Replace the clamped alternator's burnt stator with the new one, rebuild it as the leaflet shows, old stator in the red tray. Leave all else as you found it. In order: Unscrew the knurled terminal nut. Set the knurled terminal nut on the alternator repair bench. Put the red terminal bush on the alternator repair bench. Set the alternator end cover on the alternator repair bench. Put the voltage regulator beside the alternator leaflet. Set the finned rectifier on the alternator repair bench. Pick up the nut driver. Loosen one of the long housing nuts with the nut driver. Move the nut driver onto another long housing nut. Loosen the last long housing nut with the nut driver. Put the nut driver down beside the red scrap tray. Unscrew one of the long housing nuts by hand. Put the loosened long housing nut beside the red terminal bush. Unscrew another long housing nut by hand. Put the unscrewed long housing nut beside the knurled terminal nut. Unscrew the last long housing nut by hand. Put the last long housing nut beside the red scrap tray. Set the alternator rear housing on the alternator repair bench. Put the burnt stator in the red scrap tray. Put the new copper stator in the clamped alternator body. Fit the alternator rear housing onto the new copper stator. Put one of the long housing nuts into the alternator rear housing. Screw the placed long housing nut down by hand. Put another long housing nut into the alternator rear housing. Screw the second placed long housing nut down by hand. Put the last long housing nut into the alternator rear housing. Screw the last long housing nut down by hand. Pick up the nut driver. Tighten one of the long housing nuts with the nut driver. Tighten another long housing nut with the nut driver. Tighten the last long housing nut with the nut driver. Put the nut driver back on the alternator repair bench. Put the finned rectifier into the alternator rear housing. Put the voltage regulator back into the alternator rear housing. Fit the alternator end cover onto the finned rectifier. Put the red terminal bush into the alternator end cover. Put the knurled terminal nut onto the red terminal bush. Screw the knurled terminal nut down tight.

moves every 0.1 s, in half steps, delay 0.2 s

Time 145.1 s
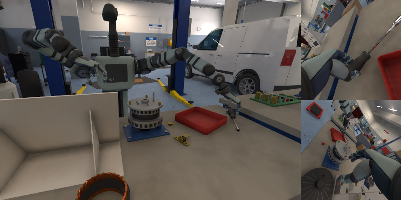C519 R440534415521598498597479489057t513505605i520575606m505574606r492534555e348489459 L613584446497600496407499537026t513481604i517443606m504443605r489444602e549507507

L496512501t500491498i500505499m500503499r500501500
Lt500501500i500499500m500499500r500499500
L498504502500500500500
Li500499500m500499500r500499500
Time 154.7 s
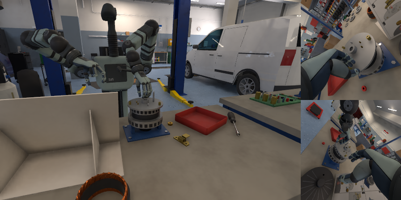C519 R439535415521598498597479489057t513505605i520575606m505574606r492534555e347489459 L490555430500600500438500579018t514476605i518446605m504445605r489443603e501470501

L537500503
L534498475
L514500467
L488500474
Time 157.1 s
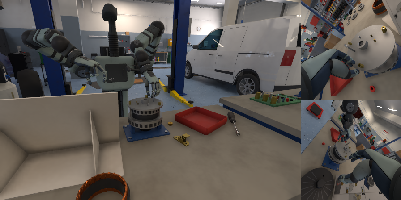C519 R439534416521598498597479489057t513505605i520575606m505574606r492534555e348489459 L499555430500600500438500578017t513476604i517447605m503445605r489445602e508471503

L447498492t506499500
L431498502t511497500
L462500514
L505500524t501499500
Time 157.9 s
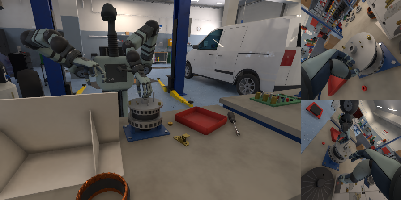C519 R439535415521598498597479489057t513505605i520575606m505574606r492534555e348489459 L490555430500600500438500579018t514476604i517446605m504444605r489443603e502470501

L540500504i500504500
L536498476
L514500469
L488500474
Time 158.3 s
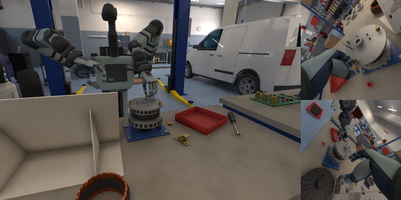C519 R439534416521598498597479489057t513505605i520575606m505574606r492534555e348489459 L497554434500600500438500578018t513476604i517445605m503445605r489445602e507469505

L473498479
L466496484
L445498493t506500501i500499500
L431498500t511499501
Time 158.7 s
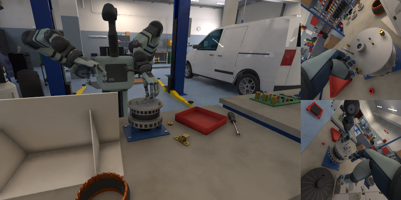C519 R439534415521598498597479489057t513505605i520575606m505574606r492534555e348489459 L497555428500600501438500578018t507476604i518446606m503445605r489445602e505471501

L462500512t509497500e485500495
L505500525t502499500
L533498532t499500500
L540498535t498500500
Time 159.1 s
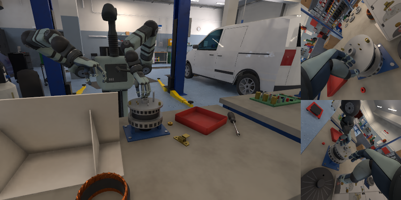C519 R439535415521598498597479489057t513505605i520575606m505574606r492534555e348489459 L487555428500600500438500578019t514476605i518445606m503445605r489444603e499471499

L535498534
L532500526
L537500503i499504499m500501500
L534498475i499504499
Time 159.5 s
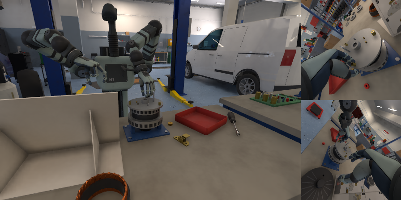C519 R439534415521598498597479489057t513505605i520575606m505574606r492534555e348489459 L493554433500600500438500579020t513476605i518444606m504444605r489445602e505469504

L514500469
L488500474i500500499
L476498481i500499500
L468496484i500499500
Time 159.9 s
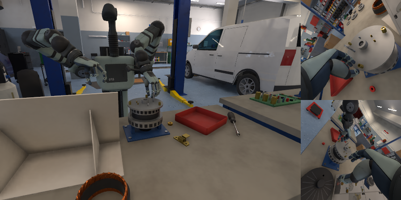C519 R439534416521598498597479489057t513505605i520575606m505574606r492534555e348489459 L499554431500600500438500578018t513476605i518446605m503445605r489445602e508471503

L447498492t507499500
L431498502t511497500
L462500514t507496500
L505500525t501499500
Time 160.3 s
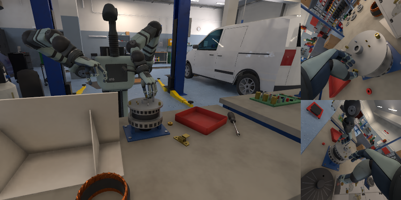C519 R440534416521598498597479489057t513505605i520575606m505574606r492534555e348489459 L493554428500600500438500578021t508479605i517445605m503445605r489445602e502471500

L533498530t499500500
L537498533t498500500r500504499
L535498534
L532500528
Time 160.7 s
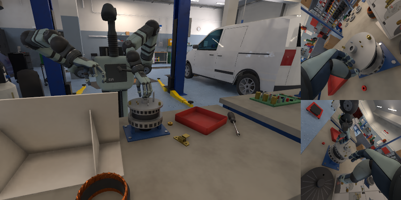C519 R439535415521598498597479489057t513505605i520575606m505574606r492534555e348489459 L490555430500600500438500579018t514476604i517445605m504444605r489443603e502470501

L537500503e529508500
L534498475i500504500
L514500467i500501500r500499500
L491500475
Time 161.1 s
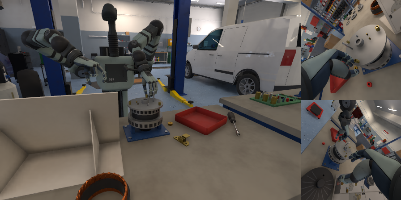C519 R439534416521598498597479489057t513505605i520575606m505574606r492534555e348489459 L497554434500600500438500578018t513476604i518444605m504445605r490445602e508470505

L485498489
hold
Lt504500500
Lt505500500
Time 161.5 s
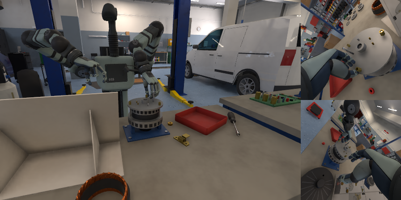C519 R439534415521598498597479489057t513505605i520575606m505574606r492534555e348489459 L498555429500600501438500578018t509476604i518446605m504445605r489445602e507471501

L496498499t506500500
L486498493
L471498488t507500501
L445498491t509499501
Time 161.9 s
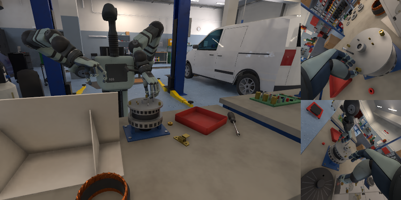C519 R439534415521598498597479489057t513505605i520575606m505574606r492534555e348489459 L498555429500600500438500578018t509476604i518445605m504445605r489444602e507471501

L429498500t514498501
L462498514t508496500
L505498525t499499499
L533498530t496500499r500502500
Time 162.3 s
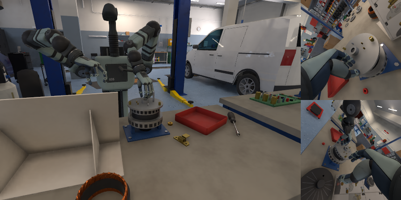C519 R439534415521598498597479489057t513505605i520575606m505574606r492534555e348489459 L489555427500600500438500579019t515477605i518445605m504445605r489444602e500471498

L537500533t496500500r500504499
L537500533
L534500528
L537500503
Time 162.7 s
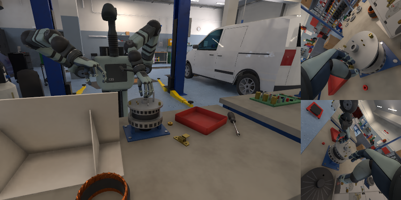C519 R439534415521598498597479489057t513505605i520575606m505574606r492534555e348489459 L492554432500600500438500579020t514476604i518445605m504442606r490444602e504470502

L534498475i500503500
L512500469i500501500
L488500474
L476498481
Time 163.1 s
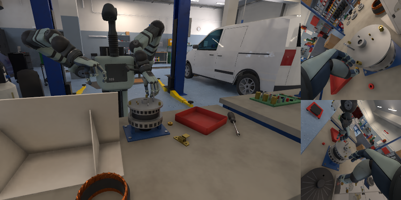C519 R439534416521598498597479489057t513505605i520575606m505574606r492534555e348489459 L498554433500600500438500578018t513476605i518445605m504445605r490445602e509470504

L468496484
L447498492t506499500
L433498500t510497500
L462500514
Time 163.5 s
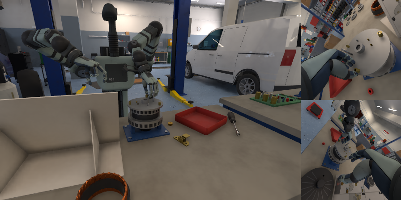C519 R439534416521598498597479489057t513505605i520575606m505574606r492534555e348489459 L497555428500600501438500578019t506478604i518446605m504445605r490445602e505471500

L505498525t501499500e516498509
L531498532r500501500
L537500531r500504499
L531500514t499500500
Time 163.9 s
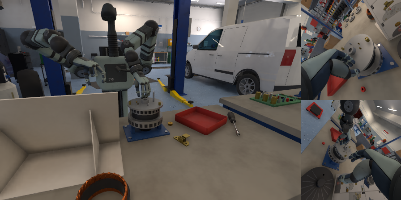C519 R438535415521598498597479489057t513505605i520575606m505574606r492534555e348489459 L488554429500600500438500579018t514476605i518446605m504445605r490442603e501471500

L520498496500506500500m499504499r500501500
L513498491500544500500
L505500495500578500500
L505498503498562500500
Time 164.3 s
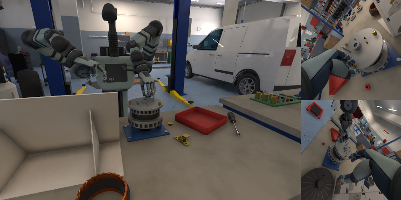C519 R439534416521598498597479489057t513505605i520575606m505574606r492534555e348489459 L494555432500600500438500579018t513476605i518445605m504445605r490445602e506470502

hold
L498498502
Lt500498500i500502500m500502500r500502500
Lt500495500i500505500m500505500r500505500
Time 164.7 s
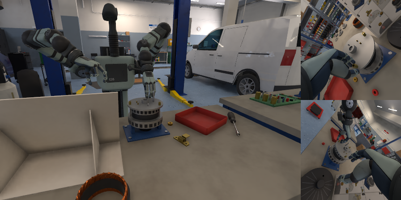C519 R440534416521598498597479489057t513505605i520575606m505574606r492534555e348489459 L495554431500600500473500596018t513476605i518445605m503446605r490445602e518472508

L502498502500500500500t500495500i500505500r500505500
Lt500495500i500505500m500505500r500505500
Lt500498500i500505500m500505500r500505500
Lt500500499i500506500m500505500r500505500
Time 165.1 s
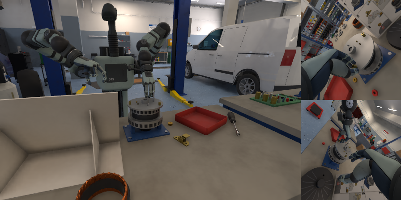C519 R439534415521598498597479489057t513505605i520575606m505574606r492534555e348489459 L494555431500600500473500596010t513473605i518449605m503450605r490449602e518472508

L500500502i500501500m501505500r500505500
Lt500494499i500503499m501500500r500505500
Lt501488497i499505498m500500499
Lt502484495i499509496m500501498
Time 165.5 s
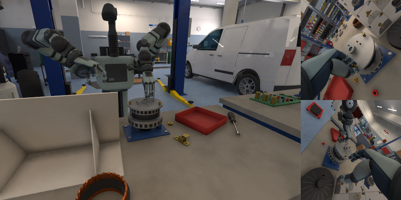C519 R439534415521598498597479489057t513505605i520575606m505574606r492534555e348489459 L495554430500600500473500596006t513473605i518453606m503455605r490455602e518472508

L500498502500506500500t502486496i499508497
L500500502500538500500t502492498i500506498m501500500
L502498502500572500500t502494499m500499501
L502498502498590500500t502493498i500507498
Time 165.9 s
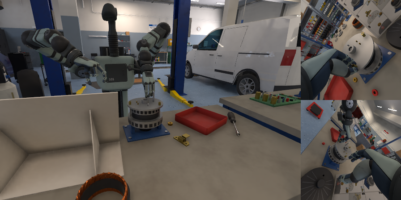C519 R439534415521598498597479489057t513505605i520575606m505574606r492534555e348489459 L494555431500600500475500597002t512469604i518452606m503456604r490459602e518472508

L502498502498594500500t502491497i499508497m500501500e566546515
L500498502500594498500t502490496m500501499
L500500502500594498500t501489496i499510496m500502499
L500498502500594500500t501488496i499511496
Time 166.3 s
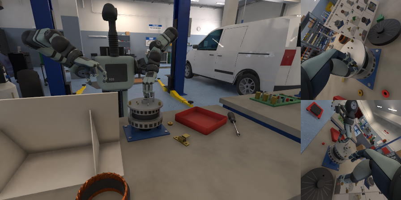C519 R439534415521598498597479489057t513505605i520575606m505574606r492534555e348489459 L495555431500600500533500595003t513469605i518452606m504455605r490459602e532479513

L501498504498580500500i499512495
L501498504498514500500
L501498504500440500500
L499498504502400500500t501491497i500511496e497482525
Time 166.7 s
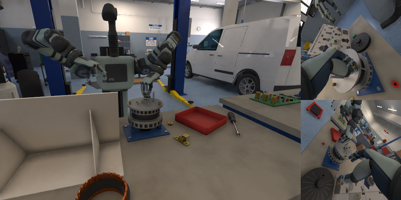C519 R439534415521598498597479489057t513505605i520575606m505574606r492534555e348489459 L495555430500600500583500556001t513468604i518451606m504457604r490459602e535484509

L500498502500392500500t502492497i500510496
L500500500500392500500t503491497i499511496
L500500500500392500500t504489497i498511496
L500498502500392500500t504488496i498511496
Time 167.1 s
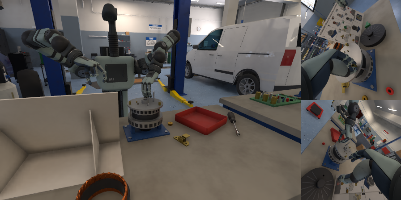C519 R439534416521598498597479489057t513505605i520575606m505574606r492534555e347489459 L495555431500600501539500592001t511468604i519452606m504457604r490459602e534481513

L500498502500392500500t504492497i499508497m500499500
L500500500500392500500t503495499i500507498m500498501
L500500500500398500500
L500500502498434500500t502492498
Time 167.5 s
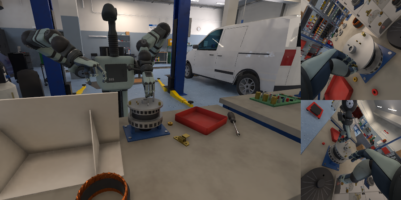C519 R439534415521598498597479489057t513505605i520575606m505574606r492534555e348489459 L495554431500600501463499593002t512469604i517452606m504457604r490459602e515472506

L500500502498474500500t502489497
Lt503488496i499507497m500501499
Lt503487495i499508497
L500500502500498502500t503485494i499509496m500502499
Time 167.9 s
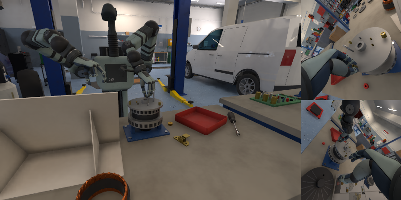C519 R439534415521598498597479489057t513505605i520575606m505574606r492534555e348489459 L494554431501600500424501565004t512471605i518453606m504455605r490459602e500471499

L502500502500486502500
L502498502500472502500t503486495i499510496
L502496502502464502500
L502492502502462502500
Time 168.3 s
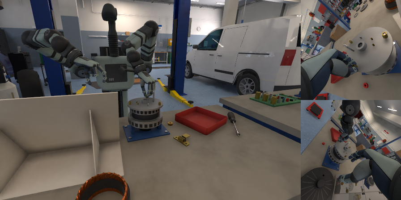C519 R439534415521598498597479489057t513505605i520575606m505574606r492534555e348489459 L495554431500600499422501563002t512470604i518453606m504457604r490459602e499471498

L504488501500462502500
L504484501500464500500e457506488
L502476502500478500500e463498499
L498470502t503489497i500509497
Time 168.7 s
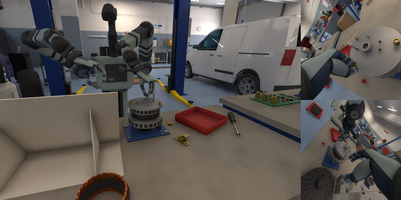C519 R439534415521598498597479489057t513505605i520575606m505574606r492534555e348489459 L495553431500600500408500538002t512470604i517453605m504457604r490459602e492473494

L501478504t503491497m500499500
hold
Lt503494498i499508497
Lt502496499i499507497m500499501
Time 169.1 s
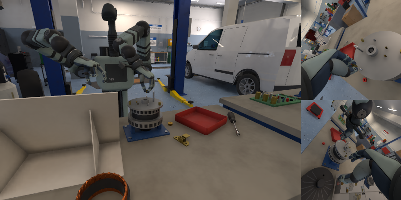C519 R439534415521598498597479489057t513505605i520575606m505574606r492534555e348489459 L495548431500600500404500529002t513469604i518452606m504457604r490459602e487472495

hold
hold
L513496512500508500500t502494498i500506498
L525492521500518500500
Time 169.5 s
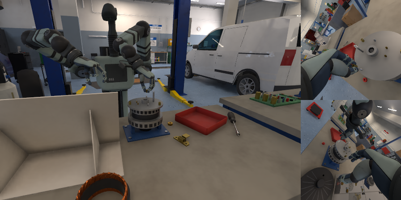C519 R439534415521598498597479489057t513505605i520575606m505574606r492534555e348489459 L495548430500600500404500529004t513470605i517452606m504455605r490459602e487472495

L537492531500528500500
L544496536500534500500
L541510532500538500500
L534526528500540500500
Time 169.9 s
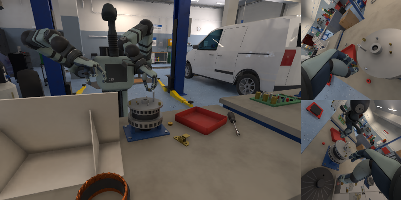C519 R439534415521598498597479489057t513505605i520575606m505574606r492534555e348489459 L498547433500600500407500537004t514470604i518452606m504455605r490459602e493469501

L527540523500540500500t501494499
L525548521498538502500
L522554520498538502500
L522558518500540500500
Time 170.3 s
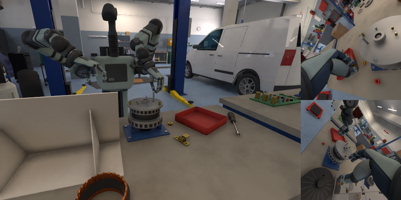C519 R439534415521598498597479489057t513505605i520575606m505574606r492534555e348489459 L507552439501600500423500564004t514470604i518452606m504455605r490459602e507467509

L520560516500540500500
L517562515500540500500
L517564515500540500500e573548506
L517564515498540500500e575554509
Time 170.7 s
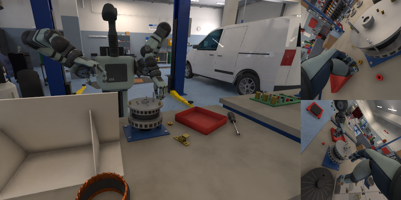C519 R439534415521598498597479489057t513505605i520575606m505574606r492534555e348489459 L511564443500600500445500584004t513470605i518452606m504455605r490459602e521472511

L520564516498538500500e574560513
L518564517500536498500e568562515
L513564512500528498500e552558504
L507558507500520500500e533548493
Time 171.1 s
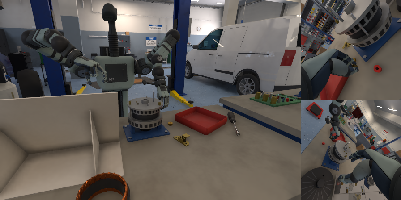C519 R439534415521598498597479489057t513505605i520575606m505574606r492534555e348489459 L515578445499600500471500596004t513470605i518452606m504455605r490459602e536483513

L503546504
L500532502t500496499i499505499
L500514502t500498500i500502500
L500504502t500501500i500500499
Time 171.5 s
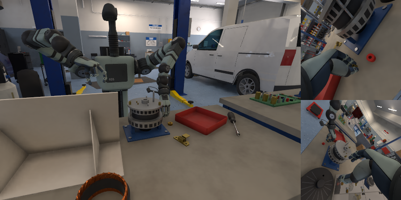C519 R439534415521598498597479489057t513505605i520575606m505574606r492534555e348489459 L517590447500600501486499599004t513470605i518452606m504455605r490459602e544493512

Li500499500m500499500r500499500
Lt500501500m500498500r500498500
Lt500502500i500499500
Lt500504500i500497499m500496500r500496500
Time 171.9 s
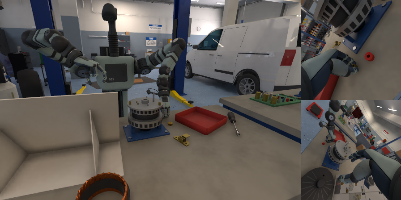C519 R439534416521598498597479489057t513505605i520575606m505574606r492534555e348489459 L516592447500600500486500599005t513471605i518451606m504455605r490459602e544494512

Lt500508500i500492499m500492500r500491500
Lt500510499i500491499m500491500r500487500
Lt500511500i500495500r500491500
Li500499500r500494500
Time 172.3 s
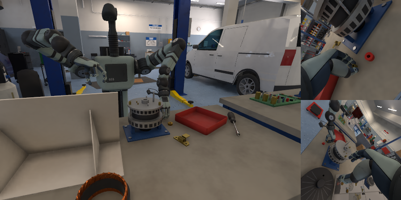C519 R439534415521598498597479489057t513505605i520575606m505574606r492534555e348489459 L517592447500600500486500599010t513472604i518448605m503450605r490454602e544494512

Lt499506501i500501501
Lt499500501
Lt500495500i500501500
L499502504t500488498i500504499m500502500
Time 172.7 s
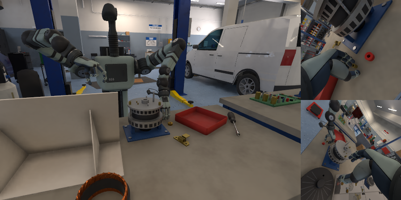C519 R439534415521598498597479489057t513505605i520575606m505574606r492534555e348489459 L517592447500600500486500599025t513481604i518443605m503444605r490444602e544494512

Lt501483496i499507498m500504499
Lt500500501i500499500m500499500
Lt500506502m500498501
Lt499509502i500495501
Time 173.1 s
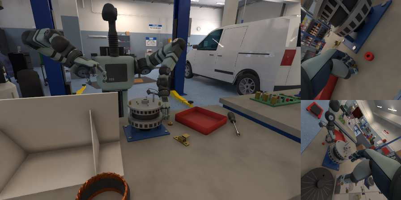C519 R439534415521598498597479489057t513505605i520575606m505574606r492534555e348489459 L517592447500600500486500599009t513469602i517448604m503446604r490443602e544494511

Lt499508501
Lt499508501
L499498504i500501500
L499480504t500506501i500501500m500499500
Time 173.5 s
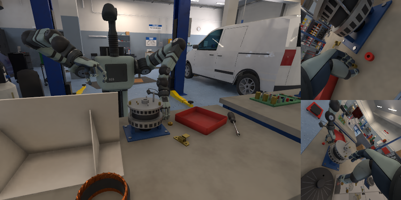C519 R439534415521598498597479489057t513505605i520575606m505574606r492534555e348489459 L517592447500600500486500599019t513476604i517443605m503444605r490443602e544494512

L500456500500502500500t500500501m500501500r500502500
L498426490498510500500t501495499
L494410481498520500500t501488497i500503499m500503499
L494402471500528500500t500496499i500499500m500501500
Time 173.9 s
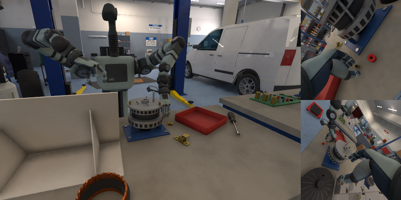C519 R439534415521598498597479489057t513505605i520575606m505574606r492534555e348489459 L517586447500600500487500599023t512480605i517444605m503444605r490444602e544491514

L495402464500532498500t500501500i500501500
L494402462500534498500i500500501e487480517
L492402461500536500500
L492404461500536500500
